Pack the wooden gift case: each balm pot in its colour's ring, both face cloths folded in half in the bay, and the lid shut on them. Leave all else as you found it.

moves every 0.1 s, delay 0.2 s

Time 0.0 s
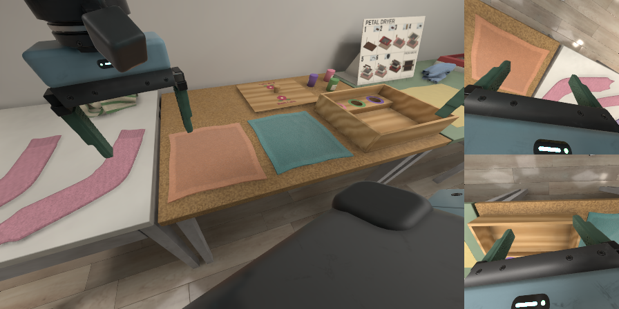C548 R640554338499600500412500452110e635500261 L468541294499600500412499452110e412500244 E472547

hold
E510499
E535497
E567495
E591493
E595492
E577494
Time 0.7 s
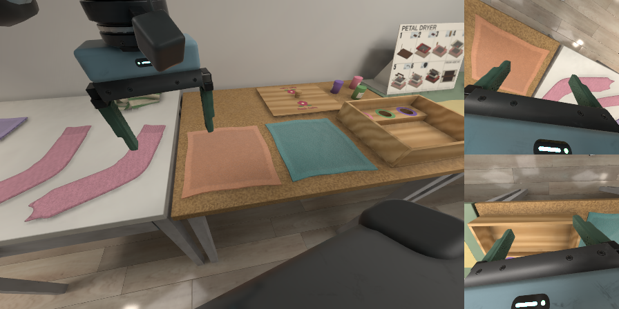C547 R652554320499600500407500463110e638501245 L476542298499600500407499463110e414501254 E479547

hold
hold
hold
hold
hold
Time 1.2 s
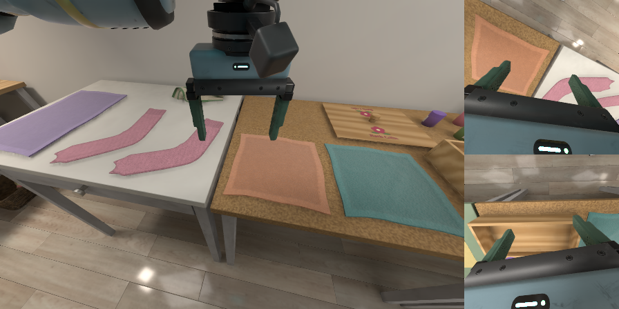C545 R675554259500600500400500499110e634501194 L503542302499600500400499499110e430501284 E500545

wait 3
R499501501
R497504504502499501500
R495507508504498502500
R492509511505497503500
R489511514506497504500e507515496
R485513519508496504500e509519496
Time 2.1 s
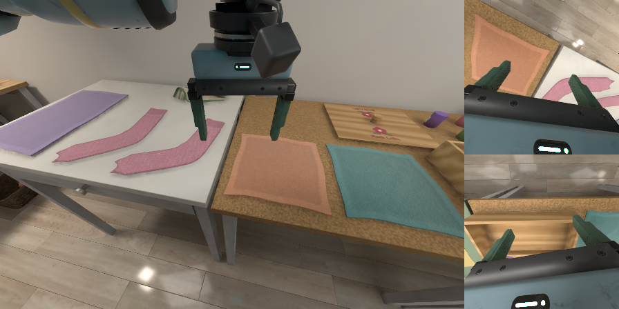C545 R674556261498600504400498497110e635502193 L503542302499600500400499499110e430501284 E500545

R482513523509495504500e509520497
R477513527511494505500e509522498
R472511531512493506500e510524500
R467508535513492507500e510526502
R462506537513491507500e510527505
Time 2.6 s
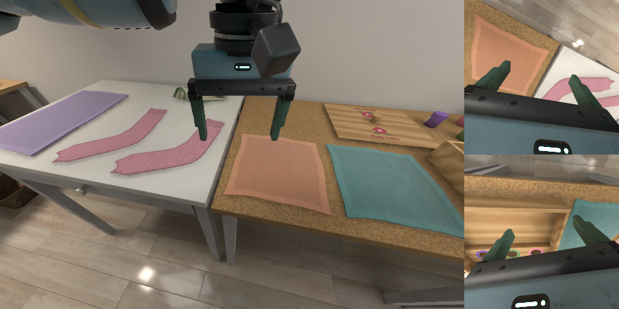C545 R664563273488597520401491487110e639512191 L503542302499600500400499499110e430501284 E500545

R457503537513492508500e510528509
R453501535510493509500e510528513
R450500531506495510500e510529519
R448501527501497509500e509527524
R447501522496499508500e508526529
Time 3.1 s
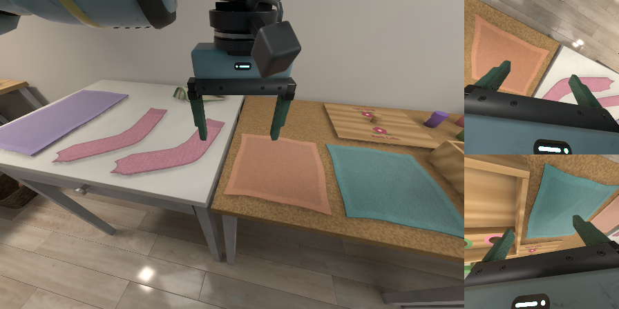C545 R641565292470588537407481470110e645527195 L503542302499600500400499499110e430501284 E500545

R447500517493500507500e506522534
R449497513491501505500e503515537
R451495511490501501500e501510539
R454491509491502498500
R457489507492503496500
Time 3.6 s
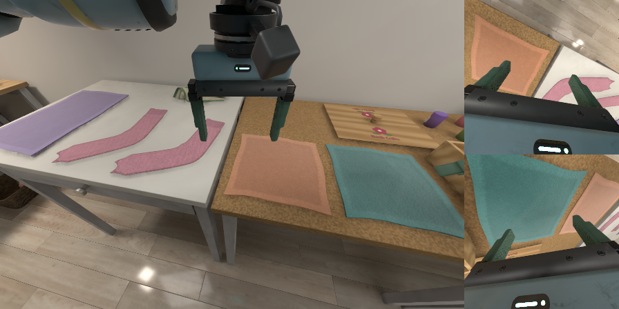C545 R613565301460587527410467473110e648539212 L503542302499600500400499499110e430501284 E500545

R461487505494504494500e494495537 Le500500500
R465485503495505492500e492489534
R467482502497506490500e490483534
R471484500499506490500e490483529
R478485499500506490500e490484525
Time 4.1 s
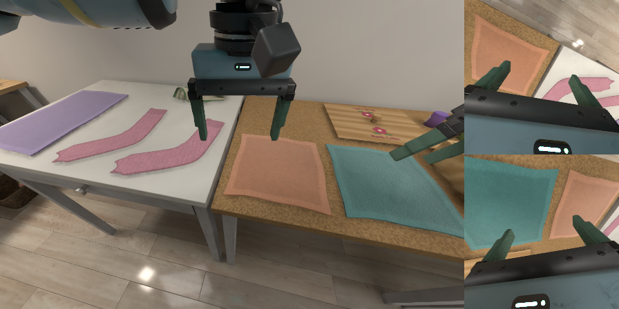C545 R592558304471594519405474483110e646539232 L503542302499600500400499499110e430501284 E500545

R482485499501506491500e490485522
R485487499502506491500e490483518
R488488499502505492500
R491489499503504494500
R493492499502504495500
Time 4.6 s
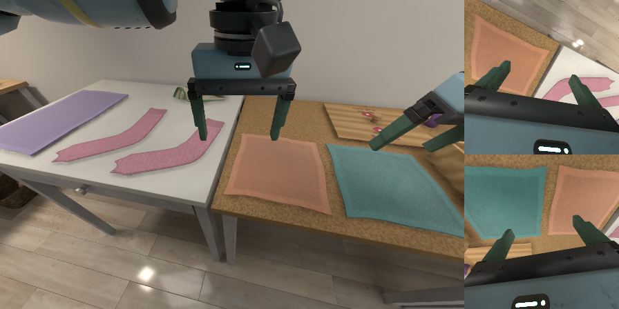C545 R581550303491597522400493494110e640530245 L503542302499600500400499499110e430501284 E500545

R495494499502503496500
R497496500501502498500e497492502
hold
hold
hold
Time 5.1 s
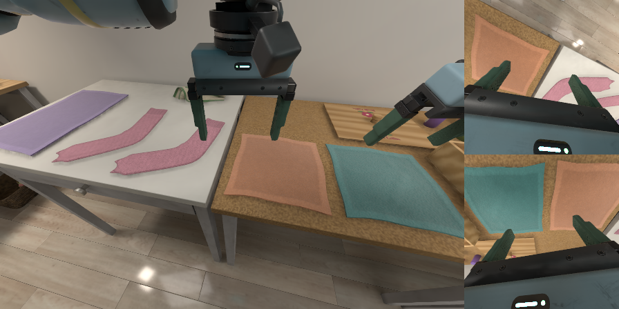C545 R578547303500597526400500500110e637525250 L503542302499600500400499499110e430501284 E500545

R500500500
R500500500501500500493 L499500500
R500505516502501500500 L484502497
R500512538503502499492 L463506494
R499517552503502499500 L449508493
R499517555504502500493 L445508492e448508488
